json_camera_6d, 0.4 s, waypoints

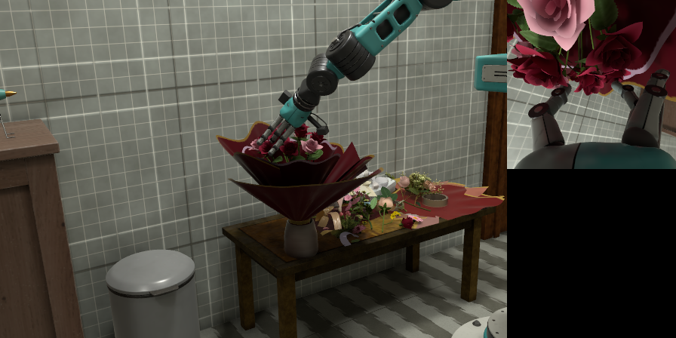R 71 -95 1267, -39 52 76, -53 54 -65, 56, tips 0 -36 122, 19 82 112, 0 35 123, -19 80 114. Camera 604, -6 -97 -25
{"arm": {"position": [0.071, -0.095, 1.267], "rotation": [0.751, 0.657, -0.067, -0.533, 0.543, -0.649], "gripper": 0.056, "thumb": [0.000, -0.036, 0.122], "index": [0.019, 0.082, 0.112], "middle": [0.000, 0.035, 0.123], "ring": [-0.019, 0.080, 0.114]}}

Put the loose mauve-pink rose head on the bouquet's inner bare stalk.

{"arm": {"position": [0.071, -0.091, 1.270], "rotation": [0.752, 0.656, -0.067, -0.532, 0.544, -0.649], "gripper": 0.057, "thumb": [0.000, -0.036, 0.122], "index": [0.019, 0.086, 0.108], "middle": [0.000, 0.035, 0.123], "ring": [-0.019, 0.084, 0.110]}}
